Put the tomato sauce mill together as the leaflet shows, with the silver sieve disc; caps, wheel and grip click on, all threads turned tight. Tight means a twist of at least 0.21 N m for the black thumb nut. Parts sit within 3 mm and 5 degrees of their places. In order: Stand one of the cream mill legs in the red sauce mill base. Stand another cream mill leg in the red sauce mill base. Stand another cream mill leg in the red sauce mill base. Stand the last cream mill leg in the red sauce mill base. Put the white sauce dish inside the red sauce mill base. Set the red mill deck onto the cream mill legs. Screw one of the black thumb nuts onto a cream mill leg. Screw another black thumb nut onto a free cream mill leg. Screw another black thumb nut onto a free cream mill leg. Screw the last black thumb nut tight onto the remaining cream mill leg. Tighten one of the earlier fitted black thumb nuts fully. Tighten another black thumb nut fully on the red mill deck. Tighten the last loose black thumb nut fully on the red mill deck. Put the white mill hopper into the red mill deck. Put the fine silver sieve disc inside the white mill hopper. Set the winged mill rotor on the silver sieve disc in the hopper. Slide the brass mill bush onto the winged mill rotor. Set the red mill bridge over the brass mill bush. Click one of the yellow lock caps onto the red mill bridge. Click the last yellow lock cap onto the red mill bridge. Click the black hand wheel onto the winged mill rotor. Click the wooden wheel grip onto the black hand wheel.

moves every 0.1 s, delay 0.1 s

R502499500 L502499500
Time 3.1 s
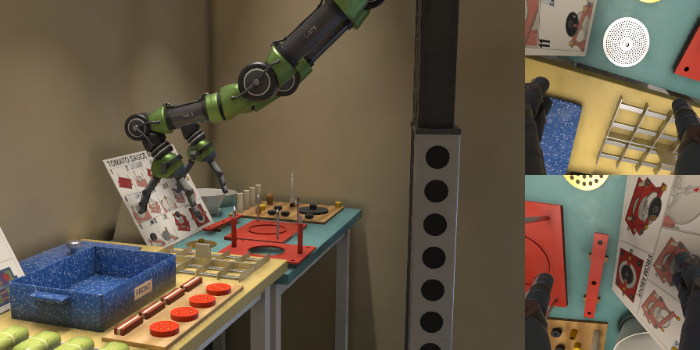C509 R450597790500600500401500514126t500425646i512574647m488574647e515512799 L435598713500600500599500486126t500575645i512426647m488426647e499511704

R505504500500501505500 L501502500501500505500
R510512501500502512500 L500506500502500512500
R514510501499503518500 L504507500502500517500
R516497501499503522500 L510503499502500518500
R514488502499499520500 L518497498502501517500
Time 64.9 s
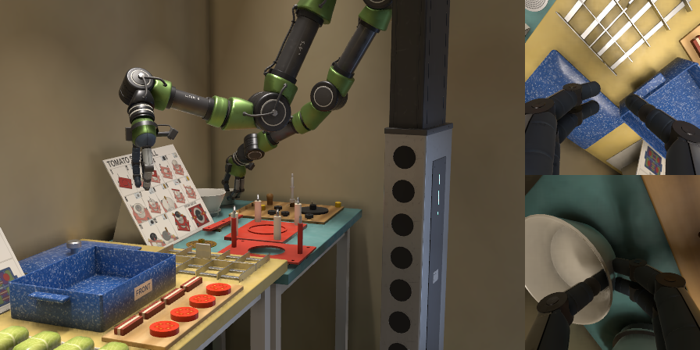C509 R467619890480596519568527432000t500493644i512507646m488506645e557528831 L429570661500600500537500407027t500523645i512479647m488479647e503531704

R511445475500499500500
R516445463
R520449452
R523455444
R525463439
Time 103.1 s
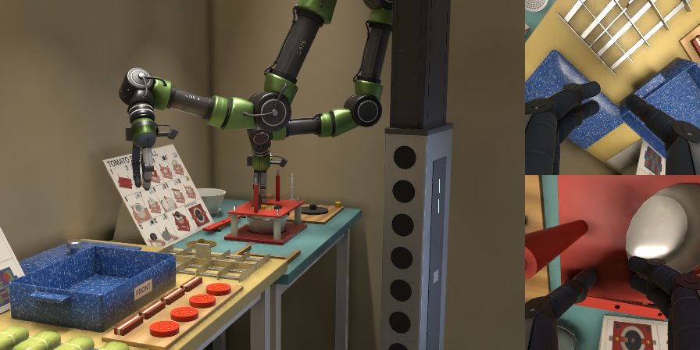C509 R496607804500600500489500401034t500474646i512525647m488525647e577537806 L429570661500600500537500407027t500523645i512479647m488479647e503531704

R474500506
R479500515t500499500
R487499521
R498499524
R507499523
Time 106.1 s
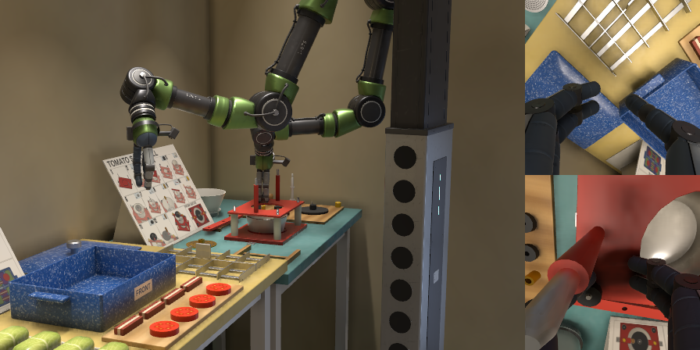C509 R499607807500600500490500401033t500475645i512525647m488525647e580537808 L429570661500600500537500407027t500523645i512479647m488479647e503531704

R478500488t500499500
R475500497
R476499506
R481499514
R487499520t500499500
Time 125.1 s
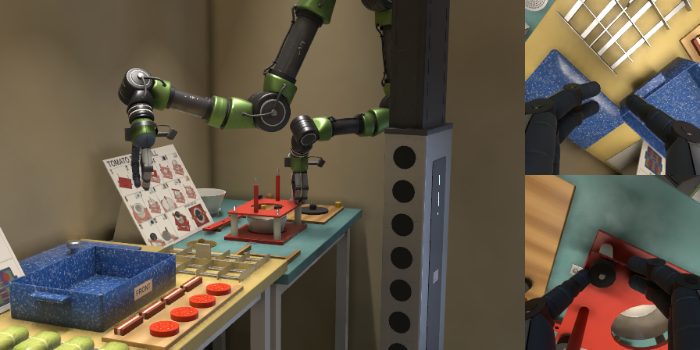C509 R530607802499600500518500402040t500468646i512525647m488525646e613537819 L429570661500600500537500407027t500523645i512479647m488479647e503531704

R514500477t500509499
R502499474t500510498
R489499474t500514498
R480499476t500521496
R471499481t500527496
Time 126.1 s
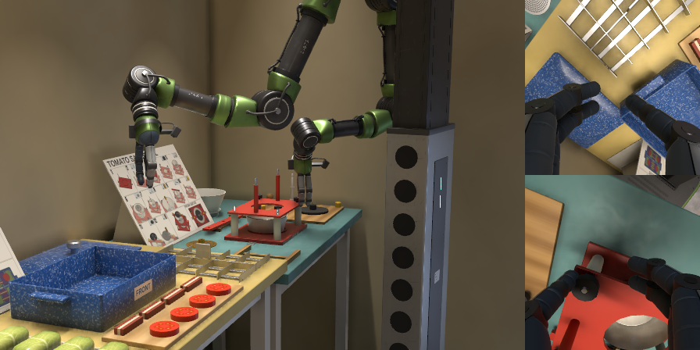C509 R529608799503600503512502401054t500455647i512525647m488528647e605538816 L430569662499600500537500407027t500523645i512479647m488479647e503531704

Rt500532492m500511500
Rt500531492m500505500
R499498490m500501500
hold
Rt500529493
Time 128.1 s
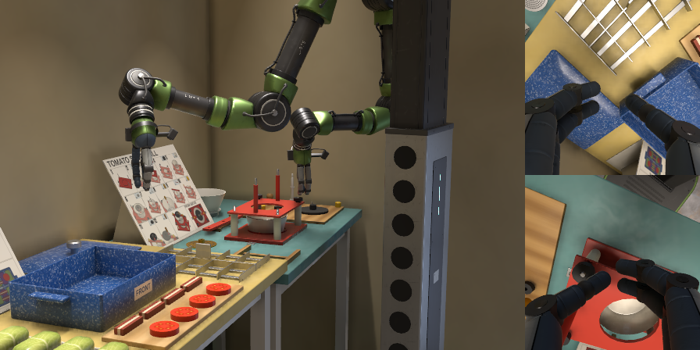C509 R530600795504600504512503401008t500488640i512513643m488513643e606538817 L429571661500600500537500407027t500523645i512479647m488479647e503531704

hold
Rt500498500
hold
R500500499
hold
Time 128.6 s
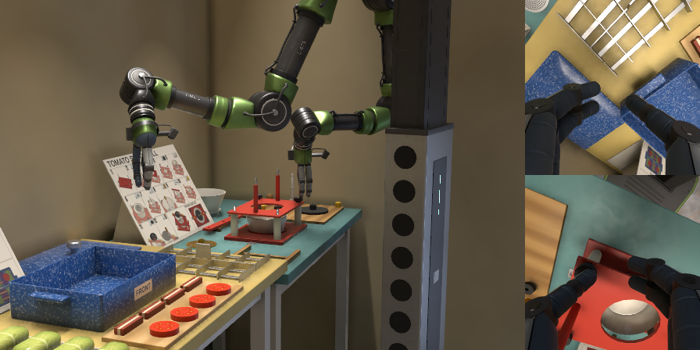C509 R531600796504600503512503401033t500474646i512524647m488525646e607538817 L429570661500600500537500407027t500523645i512479647m488479647e503531704

hold
hold
hold
R501499500500499500500
R503499501500494500500
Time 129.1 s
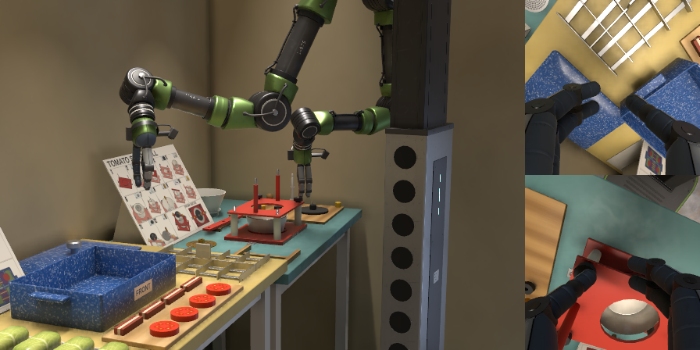C509 R531600795504600503512503401034t500474645i512524647m488525646e607538817 L429570662500600500537500407027t500523645i512479647m488479647e503531704

R505498502500489500500
R507498503500484500500
R507496503500483500500
R505488503
R503481503500493501500t500496500i500505500m500504500
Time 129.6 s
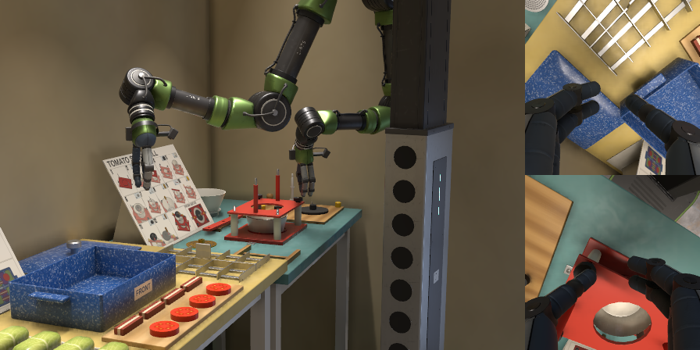C509 R532600796504600504526503404034t500474645i512524647m488525646e610537819 L429570661500600500537500407027t500523645i512479647m488479647e503531704

R499478507
R494482513500498500500i500504500
R487491526500498500500m500502500
R480500538499496500500
R475510549499495501500
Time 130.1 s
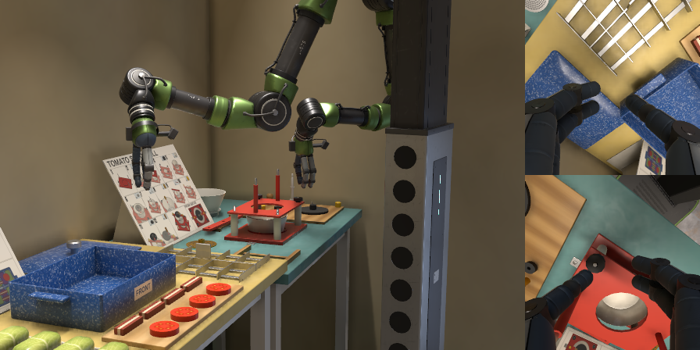C509 R531593800503600504533503406042t500470645i512529647m488528647e612537819 L429570661500600500537500407027t500523645i512479647m488479647e503531704

R472517555499494502500
R470523558499493502500
R469526559499492502500
R469529559499492502500
R470531558499492502500
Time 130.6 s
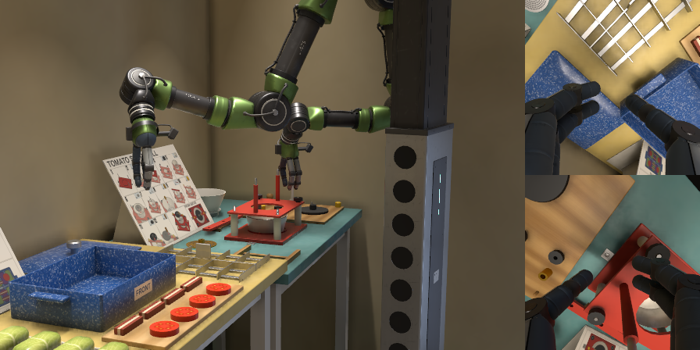C509 R517601823502600501542500409042t500470645i512529647m488529647e609538811 L429570661500600500537500407027t500523645i512479647m488479647e503531704

R473533554499493502500
R476532548500494502500
R481529537
R487524526500497501500
R494516515
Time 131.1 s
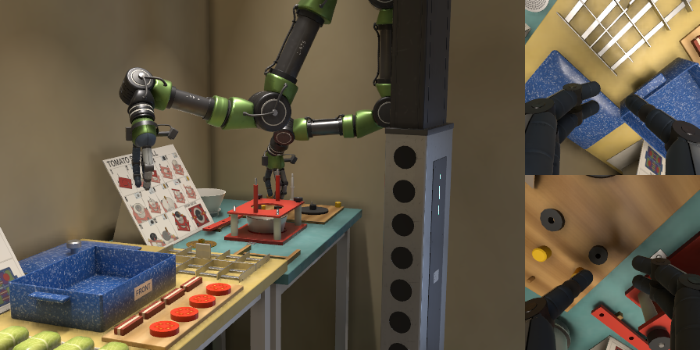C509 R507613842500600500549500413042t500470645i512529647m488529647e597539810 L429570662500600500537500407027t500523645i512479647m488479647e503531704

R498508507
hold
hold
hold
R501507501
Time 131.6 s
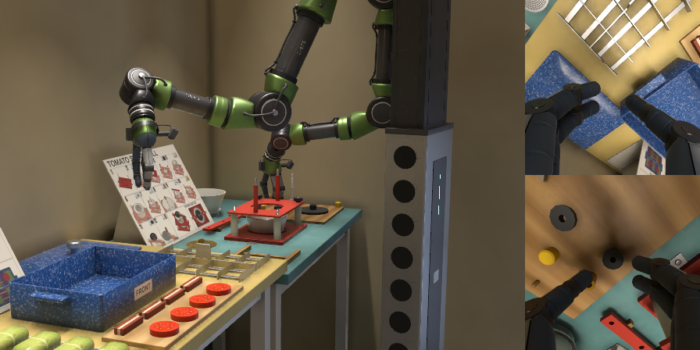C509 R505616844500600500550500413042t500470645i512529647m488529647e596539811 L429570661500600500537500407027t500523645i512479647m488479647e503531704

R502514501
R502520501
R502522501t500504500i500496500m500496500
R502521500t500505499i500496499m500496499
R502518500t500503500i500496500m500497500
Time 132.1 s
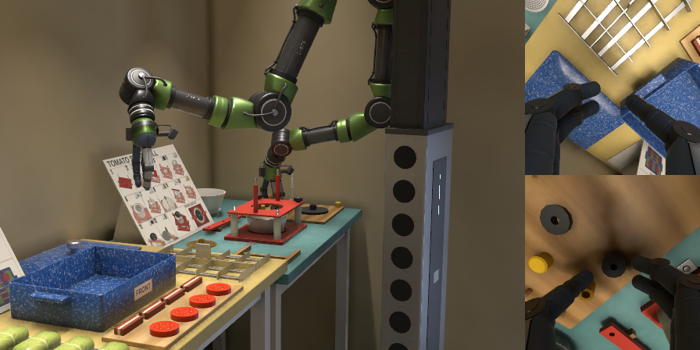C509 R506623845500600500550500413039t500471645i512528647m488527647e594539811 L429570661500600500537500407027t500523645i512479647m488479647e503531704

R501512500t500506499i500495499m500495499
Rt500512497i500490498m500491498
Rt500499500i500501500m500500501
Rt500501501i500498501m500499501
Rt500496502i500502501m500498501
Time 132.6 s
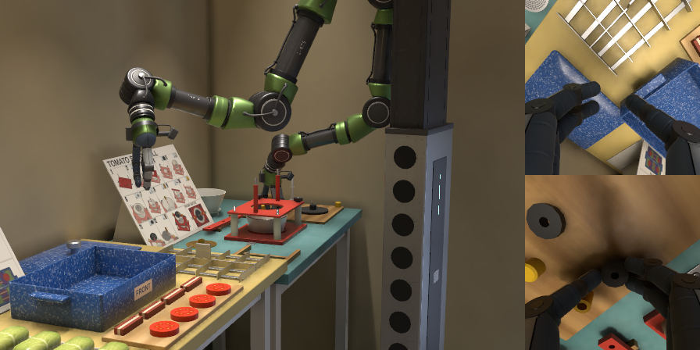C509 R505627844500600500550500413028t500477645i512523646m488522646e593539811 L429570661500600500537500407027t500523645i512479647m488479647e503531704

Rt500498501m500496500
Rm500495500
Ri500501500m500495500
Rm500495500
Rm500495500
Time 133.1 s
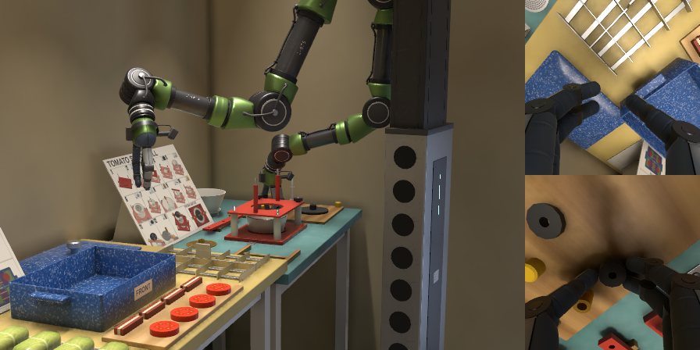C509 R505627844500600500550500413027t500475646i512523647m488516646e593539811 L429570661500600500537500407027t500523645i512479647m488479647e503531704

Rm500495500
Rm500495500
Rm500495500
Rt500507498i500495498m500497498
Rt500511497i500492498m500494497
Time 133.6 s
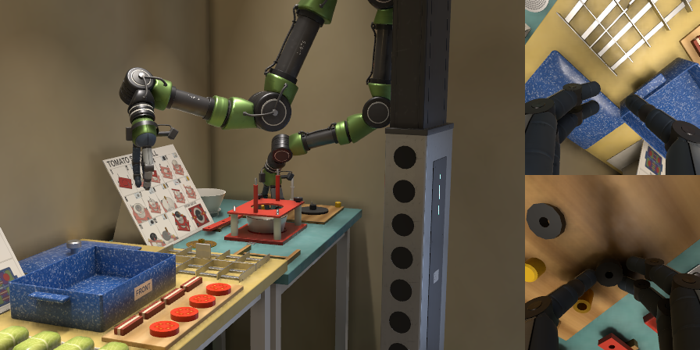C509 R506626844500600500550500413026t500475646i512523647m488512647e593539811 L429570661500600500537500407027t500523645i512479647m488479647e503531704

hold
Ri500494499m500492497
Rt500509497i500494499m500489496
Rt500511496i500493498m500487495
Rt500513495i500492497m500486494
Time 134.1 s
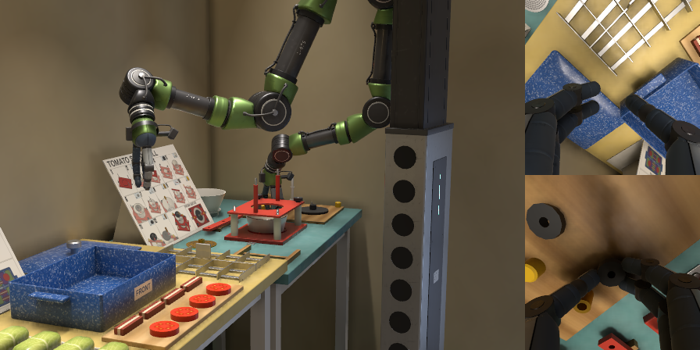C509 R506627844500600500550500413019t500479645i512518646m488513647e593539811 L429570661500600500537500407027t500523645i512479647m488479647e503531704

hold
Rt500513496i500491497
hold
hold
hold
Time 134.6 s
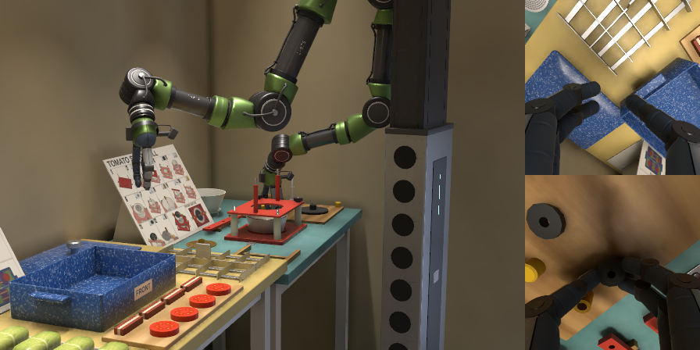C509 R506627844500600500550500413019t500479644i512518645m488512646e593539811 L429570661500600500537500407027t500523645i512479647m488479647e503531704

R501499501
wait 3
R502489500
R504478498
R510466491
R517459483
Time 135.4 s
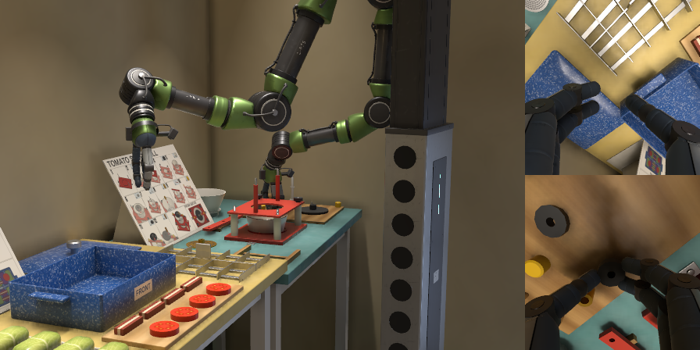C509 R506623844500600500550500413019t500479645i512518645m488512646e594539811 L429570661500600500537500407027t500523645i512479647m488479647e503531704

R528457471
R535458462t500515495i500490497m500485494
R540463453500500500500t500517494i500488496m500483493
R541467448t500519493i500486495m500482492
R539472443
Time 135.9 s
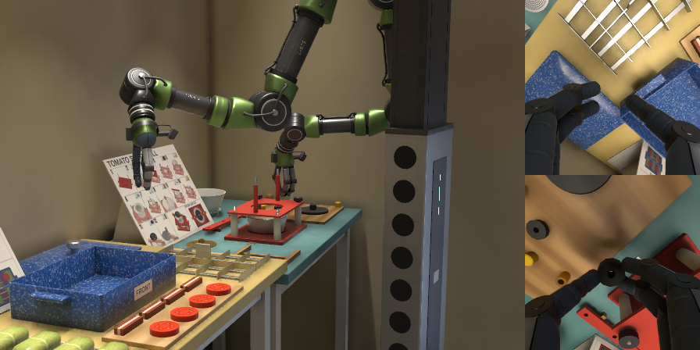C509 R519605829500600501550501413018t500479644i512517645m488512646e614537810 L429570661500600500537500407027t500523645i512479647m488479647e503531704

R535475440
R527478436
R520480432
R510482430
R501485428
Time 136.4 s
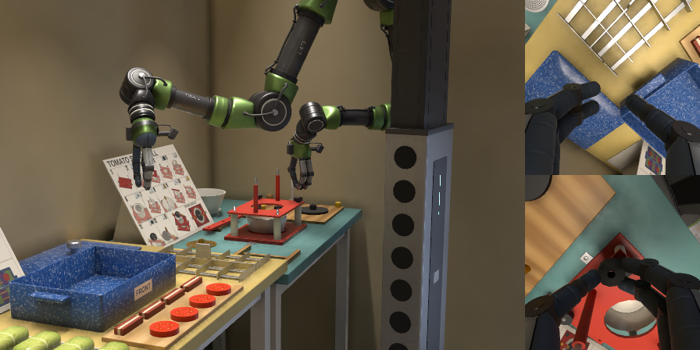C509 R529596804499600501550501413018t500479644i512517645m488512646e618535820 L429570662500600500537500407027t500523645i512479647m488479647e503531704

R490487428
R481490428
R473492430
R467494434
R464496440
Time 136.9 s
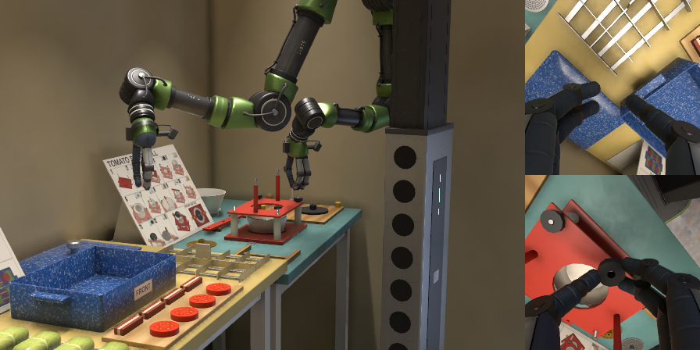C509 R523592778500600501550501413018t500479644i512517645m488512646e603538817 L429570661500600500537500407027t500523645i512479647m488479647e503531704

R464499447t500512496i500491496m500486494
R470502458t500514495i500489496m500485494
R477505469t500512497i500491497m500487495
R487504482t500512496
hold
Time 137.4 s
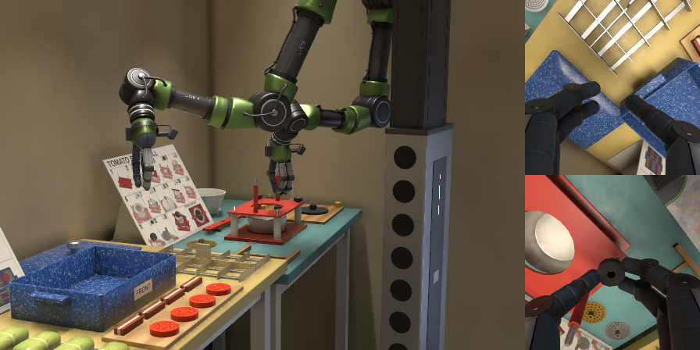C509 R510593759500600501550500413019t500479645i512517645m488512646e584537801 L429570661500600500537500407027t500523645i512479647m488479647e504531704

hold
hold
hold
hold
R501509498
R501518496
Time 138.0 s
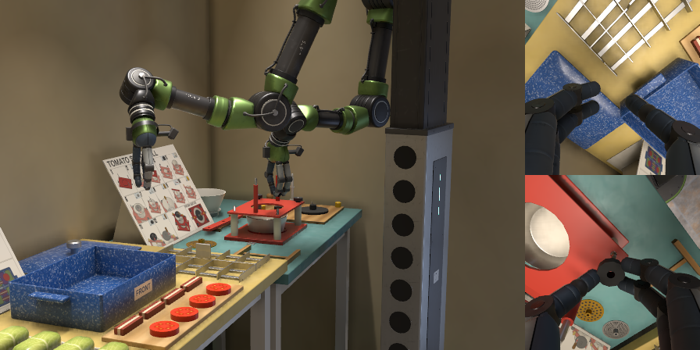C509 R510593758500600500550500413019t500479645i512517645m488512646e583537800 L429570661500600500537500407027t500523645i512479647m488479647e503531704

R501525496
R501526498
R501522500
R502517500
R502514501
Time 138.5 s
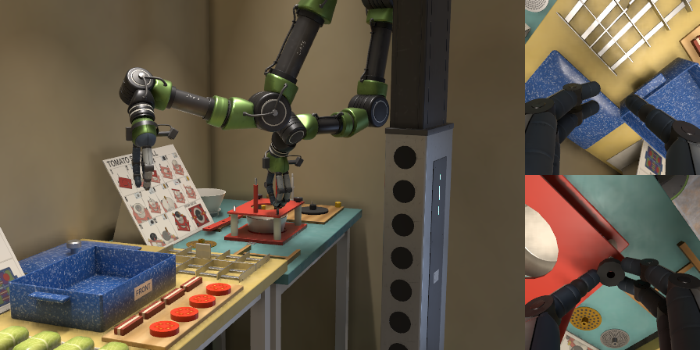C509 R509603757500600500550500413019t500479645i512517645m488512646e582537799 L429570661500600500537500407027t500523645i512479647m488479647e503531704

R501513500500502501500
R501510501500512501500
R500505500500523500500
R500502501500532500500t500515495i500490497m500486494
R500502501500534500500t500517494i500489496m500484493
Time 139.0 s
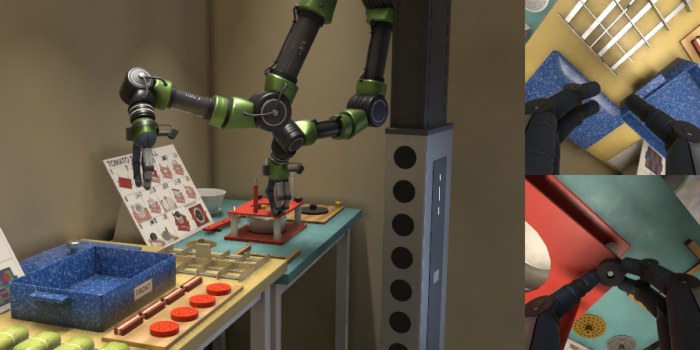C509 R509606757500600500537500407018t500478645i512517645m488511646e579536797 L429570662500600500537500407027t500523645i512479647m488479647e503531704

R500502501500526500500t500519492i500487495m500483492
hold
R501501500i500488496m500484493
Rt500519493
R501501500500501500500
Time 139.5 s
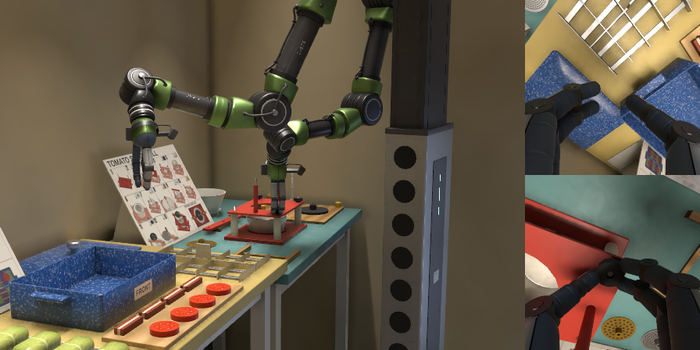C509 R509607757500600500511500401018t500478645i512516644m488511646e576535795 L429570661500600500537500407027t500523645i512479647m488479647e503531704

hold
R502501501t500510497i500494498m500492497
R503500502t500499500i500499500m500499500
R504500500t500498500i500501500m500501500
R504499495t500498500i500503500m500502500
R508499492t500497500i500504500m500503500
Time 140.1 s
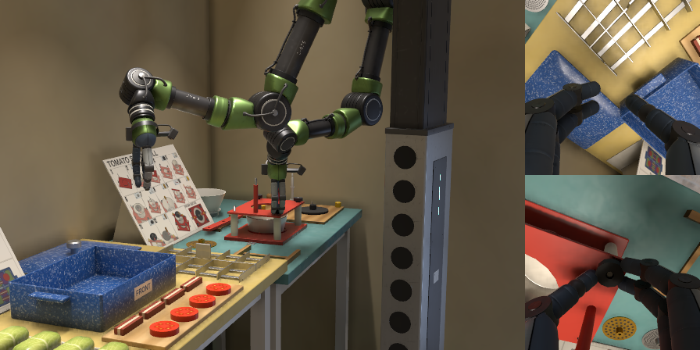C509 R509606757500600500510500401022t500476645i512517645m488512646e576535795 L429570661500600500537500407027t500523645i512479647m488479647e503531704

R515499491m500504500
R519499489t500500499i500502500
R519500485
R513500481t500505499
R505499478t500506499
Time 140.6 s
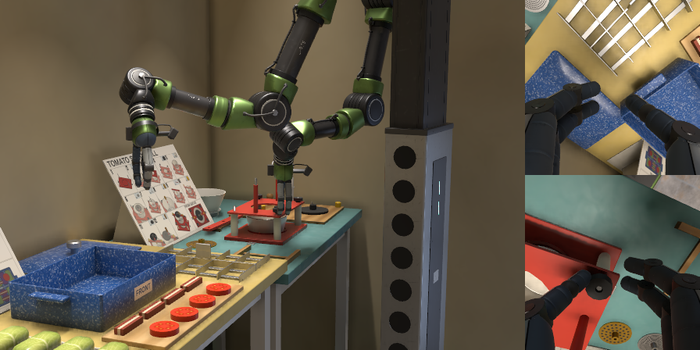C509 R515607753500600501510501401033t500468645i512521645m488516646e578536794 L429570662500600500537500407027t500523645i512479647m488479647e504531704

R495499479499500501500t500508499
R486499481t500509499
R478498486t500509498
R473499494
R476500505
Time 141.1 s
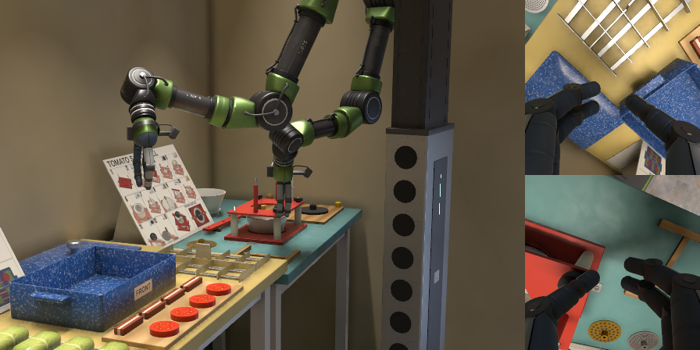C509 R512606746499600500509500400023t500478643i512521645m488516646e574534789 L429570661500600500537500407027t500523645i512479647m488479647e503531704

R482500513t500498501
R491499518t500497502i500502501m500508500
R500499520t500496502
R508499520t500496501
R515500518t500495501
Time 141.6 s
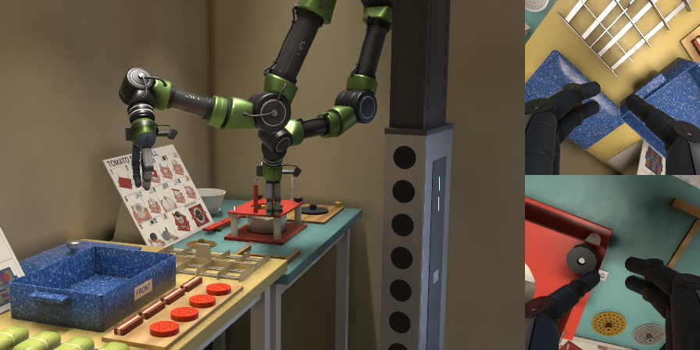C509 R506606751499600499510500401027t500478644i512522646m488522646e571533790 L429570661500600500537500407027t500523645i512479647m488479647e504531704

R522501513t500494501
R529501506t500496501
R529500496
R523499487t500504500
R514500482t500506499
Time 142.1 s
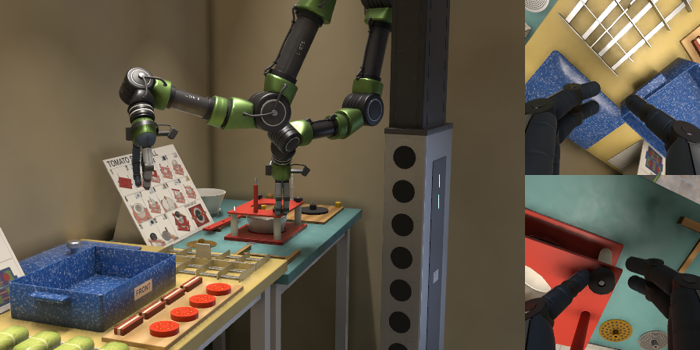C509 R514607754499600500510500401038t500468646i512522646m488524646e578536795 L429570662500600500537500407027t500523645i512479647m488479647e504531704

R504500478t500507499
R494500479t500508498
R486499481t500508498
R479498487t500508498
R474498494t500504499
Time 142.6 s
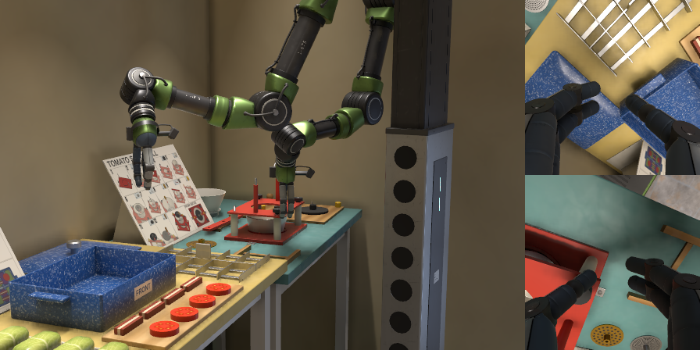C509 R513607747499600500509500400028t500478644i512522646m488524646e574534789 L429570661500600500537500407027t500523645i512479647m488479647e503531704

R477500505t500500501
R482500512t500498501
R490500518t500497501i500501500
R499499520t500496501
R508500520t500495501
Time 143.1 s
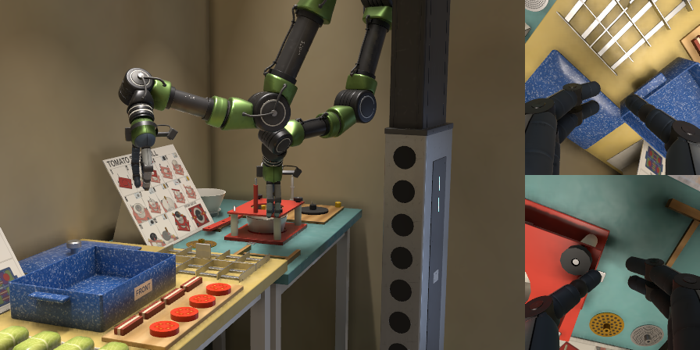C509 R506607750500600500510500401028t500478644i512523646m488524646e571533789 L429571661500600500537500407027t500523645i512479647m488479647e503531704

R515499517t500495501
R522500512
R529501506t500496501
R528500496t500501500
R523500487t500504500
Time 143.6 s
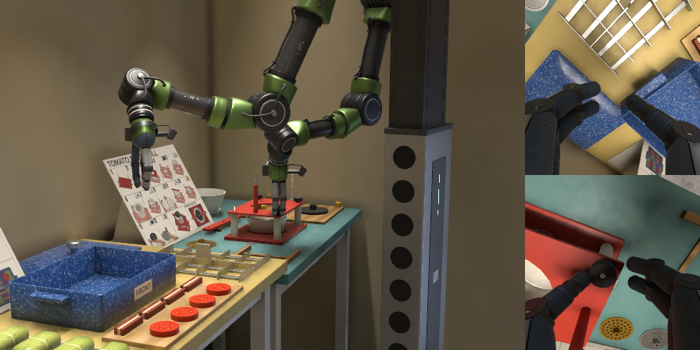C509 R512607755499600500510500401038t500468646i512523646m488524646e578536795 L429570662500600500537500407027t500523645i512479647m488479647e504531704

R514500481t500506499
R504500478t500508499
R494499478t500508499
R486499481t500508499
R479498486t500508499
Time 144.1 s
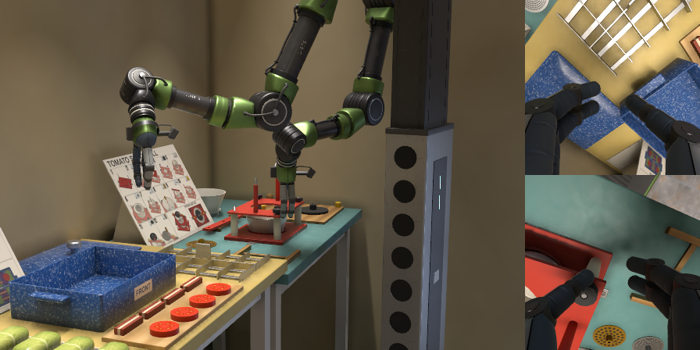C509 R515607748500600500509500400031t500476645i512523646m488524646e576534791 L429570661500600500537500407027t500523645i512479647m488479647e503531704

R474498494
R477500504
R482500512t500497500
R490500517t500496500
R499499520t500494501i500501501
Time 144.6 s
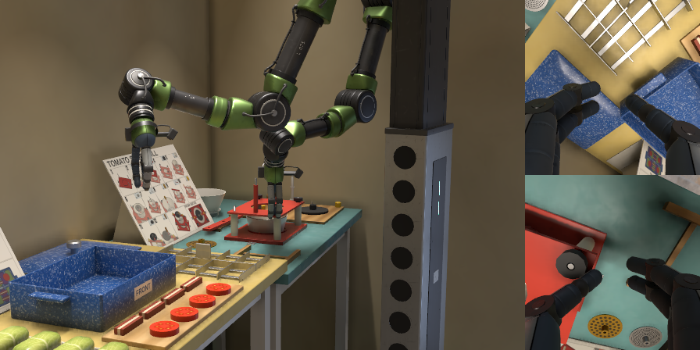C509 R506607748500600500510500401026t500480644i512523646m488524646e571533788 L429571661500600500537500407027t500523645i512479647m488479647e503531704

R508499520t500494501m500501500
R515500517t500494501
R523500512t500494501
R531501505t500496501
R531500495t500501500
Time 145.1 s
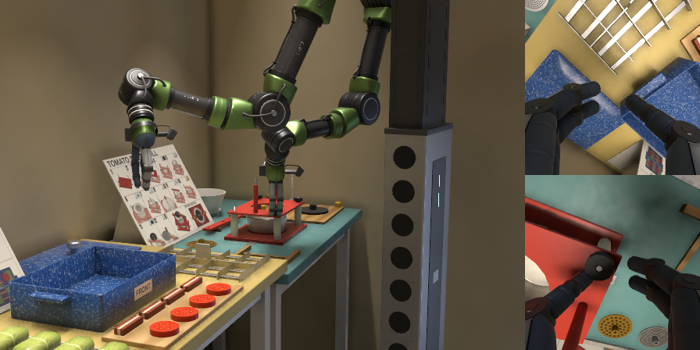C509 R509607755499600500511500401038t500469646i512524647m488525646e575535793 L428571661500600500537500407027t500523645i512479647m488479647e504531704

R526500485t500504499
R516500479t500506499
R504499475t500507499
R493499477
R484499481
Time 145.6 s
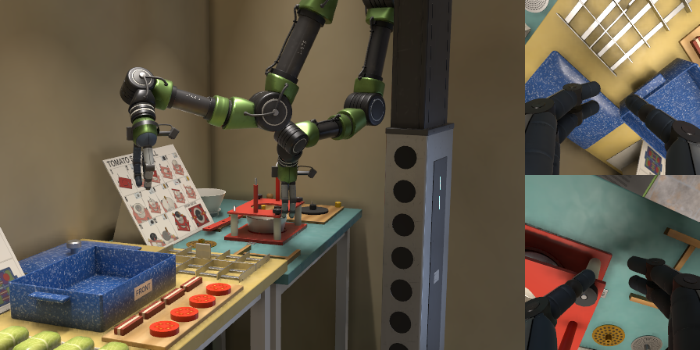C509 R516607749499600500510500401034t500474645i512524647m488525646e578535793 L429570661500600500537500407027t500523645i512479647m488479647e503531704

R479499488t500501500
R475499497t500499500
R476500506
R480500514t500499500i500501500
R488499519
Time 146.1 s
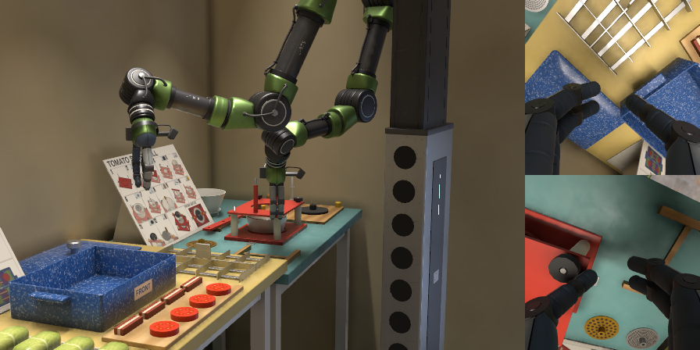C509 R506607746499600500510500401033t500475645i512524647m488525646e570532787 L429570661500600500537500407027t500523645i512479647m488479647e504531704

R498500523
R508500523
R517499520
R525500513
R531500505t500499500
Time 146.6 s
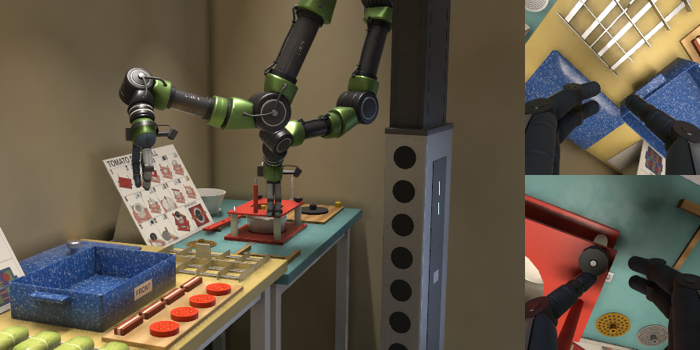C509 R507607755499600500510500401037t500471646i512525647m488525646e575535793 L429571661500600500537500407027t500523645i512479647m488479647e504531704

R531500495
R526500485t500506500
R518500483t500507499
Rt500508499
R504499493t500507499
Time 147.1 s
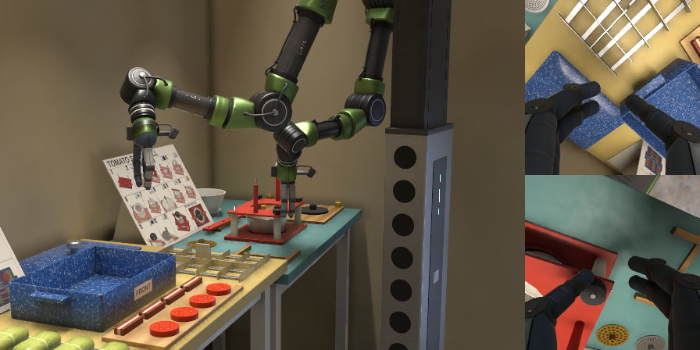C509 R517607752499600500510500401035t500472646i512525647m488525646e579536795 L429570661500600500537500407027t500523645i512479647m488479647e504531704

Rt500502500
Rt500499500
Rt500497500
hold
hold
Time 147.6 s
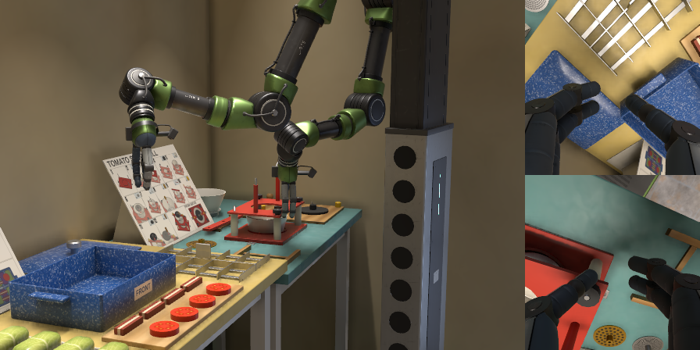C509 R517607751499600500510500401033t500474645i512525647m488525646e579536794 L429570662500600500537500407027t500523645i512479647m488479647e504531704

R498500492
R494500484
R487500481
R481499484
R475499492
